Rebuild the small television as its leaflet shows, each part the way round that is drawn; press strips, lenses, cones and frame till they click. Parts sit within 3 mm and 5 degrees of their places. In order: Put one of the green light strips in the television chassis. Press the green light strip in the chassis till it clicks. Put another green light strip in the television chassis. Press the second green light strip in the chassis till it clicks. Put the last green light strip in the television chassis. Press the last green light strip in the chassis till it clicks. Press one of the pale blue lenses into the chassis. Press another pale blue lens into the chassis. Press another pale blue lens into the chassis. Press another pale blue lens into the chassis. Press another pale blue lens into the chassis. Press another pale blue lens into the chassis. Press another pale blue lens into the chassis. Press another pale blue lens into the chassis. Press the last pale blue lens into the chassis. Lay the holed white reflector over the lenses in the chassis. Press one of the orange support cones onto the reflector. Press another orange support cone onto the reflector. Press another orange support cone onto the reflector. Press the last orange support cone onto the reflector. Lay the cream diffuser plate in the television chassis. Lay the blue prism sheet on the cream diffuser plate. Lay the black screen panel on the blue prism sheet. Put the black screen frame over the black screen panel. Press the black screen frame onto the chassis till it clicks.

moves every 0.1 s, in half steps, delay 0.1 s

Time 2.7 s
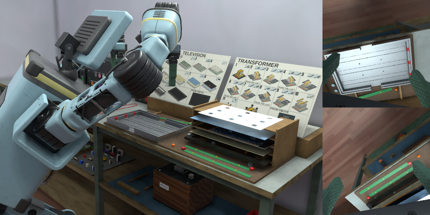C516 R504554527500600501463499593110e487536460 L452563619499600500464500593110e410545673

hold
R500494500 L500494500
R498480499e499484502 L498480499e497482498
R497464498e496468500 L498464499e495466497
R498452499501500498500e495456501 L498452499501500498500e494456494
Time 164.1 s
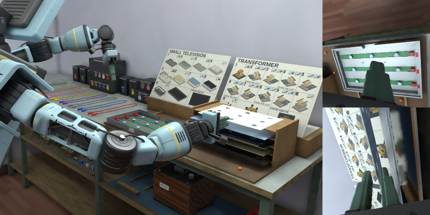C516 R566597562570500572499600501014e472592469 L447576633518594471466533588000e363543635

R512498512
hold
hold
R500502500500500500486
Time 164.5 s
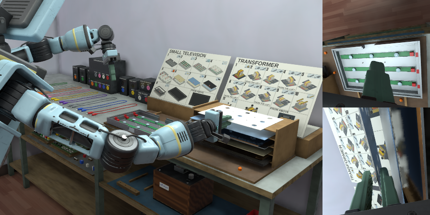C516 R569597564570500572499600501014e472594474 L447576633518594471466533588000e363543635

hold
hold
hold
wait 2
R494484494
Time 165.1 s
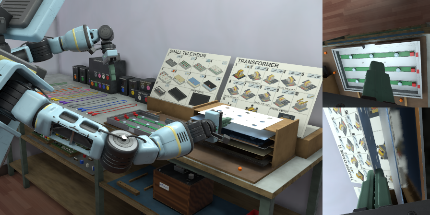C516 R569598564570500572499600501001e472594474 L447576633518594471466533588000e363543635

R484470491
R471468495499500497500
R457480507
R433490528 L500500500
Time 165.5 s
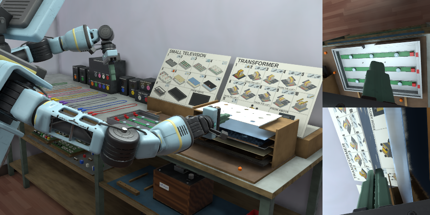C516 R564593563570500572500600500001e474583466 L447576633518594471466533588000e363543635

R411498545
R395502557
R389502560
R389500560
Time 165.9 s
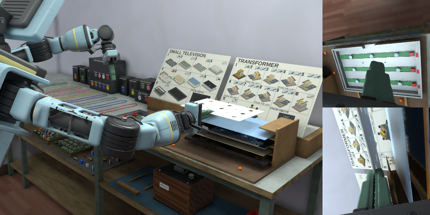C516 R547592572570500572500600500001e474579464 L447576633518594471466533588000e363543635

R390500561e506504525
R390500561e508508535
R390498561e507516543
R389500560e506522552
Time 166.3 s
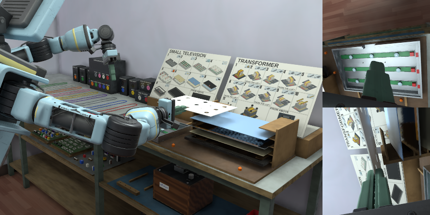C516 R523592584570500572500600500001e475580469 L447576633518594471466533588000e363543635

R390500561e507522564
R390500561
R393504560
R409518556
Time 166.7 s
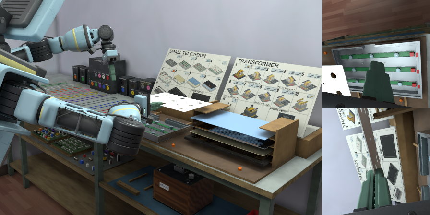C516 R499592597570500572500600500001e477585482 L447576633518594471466533588000e363543635

R428534555e487536574
R448552553e482536566
R463564552e477540559
R468570551e473542554
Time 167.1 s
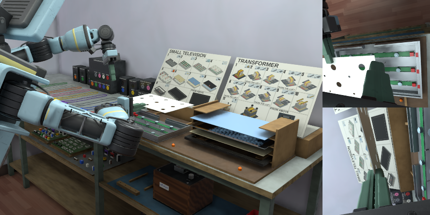C516 R482599609570500572500600500001e474593499 L447576633518594471466533588000e363543635

R467570548e470540552
R469566545e469538549
R472562539e469534542
R483552525e477526528
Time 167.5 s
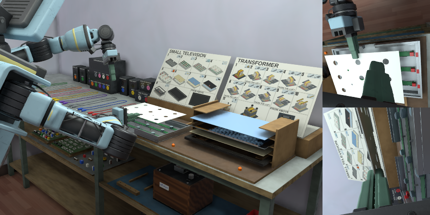C516 R475614620570500572500600500001e467602510 L447576633518594471466533588000e363543635

R493538512
R498522503
hold
hold
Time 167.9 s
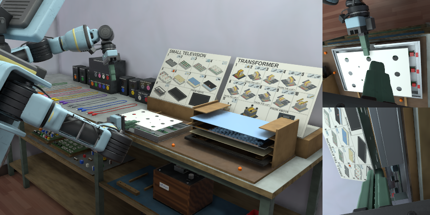C516 R473623623570500572500600500001e464606514 L447576633518594471466533588000e363543635

hold
R501510498499500502500
R501518498498500503500
R501520498497500505500
R500514500495500504500
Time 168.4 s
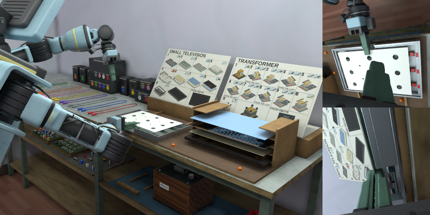C516 R473626623570503572498600499001e463607514 L447576633518594471466533588000e363543635

R498514499494500506500
R498512499495500504500
R500508500
R500504500499500502510
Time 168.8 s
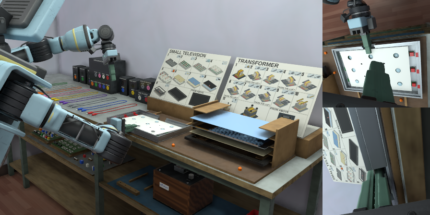C516 R473628623569507572495600495001e463607514 L447576633518594471466533588000e363543635

R500498500499500502508
R500500500
hold
R497500498
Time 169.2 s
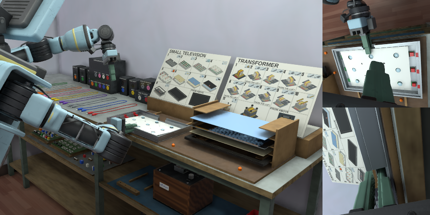C516 R473628623569508572494600494007e463607514 L447576633518594471466533588000e363543635

R488500488
R479500476
R475500471e502502485
R477500475e503500488
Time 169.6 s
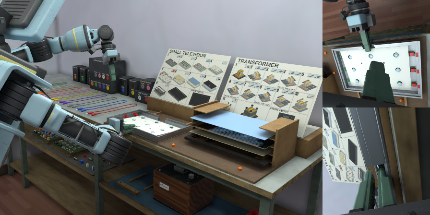C516 R470628621569508572494600494007e463608512 L447576633518594471466533588000e363543635

R486500487
hold
R500498500
hold
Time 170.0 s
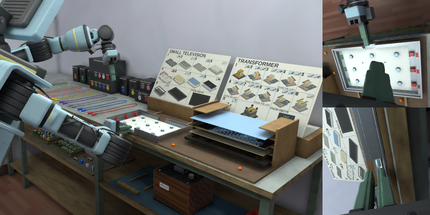C516 R467628617569508571494600494007e464608510 L447576633518594471466533588000e363543635

R500498496 L497498498500500500540
R495498476497504505500 L477490496502504497540
R493496452492510514515 L454480492504510493540
R504492426485518526500 L431470487506514490540
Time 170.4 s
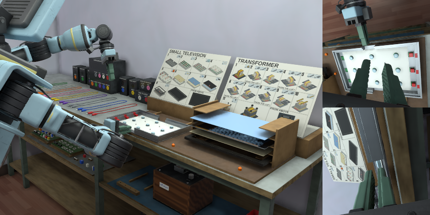C516 R466627612571514569489599492007e464608507 L443574632519594472469533589035e357542641

R518492406476526537500e523480456 L415464483508516486540
R525494397472530544500e525472457 L409462482510518487540e400484553
R525492394471530546500e522472458 L406462482510518487540e405484544
R523492393471530546500e519472456 L409462482507518488532e409488533
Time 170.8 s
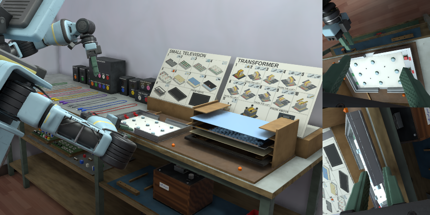C516 R470626593574543551461590480022e468605500 L426567629525594476482529594085e341540650

R521492392474530545500e517472455 L409464482507518488500
R521490392477532547500e516470449 L409462482508518486500
R521490392480532551500 L409462482508518486500
R519488393484532551500 L409460482509518489500
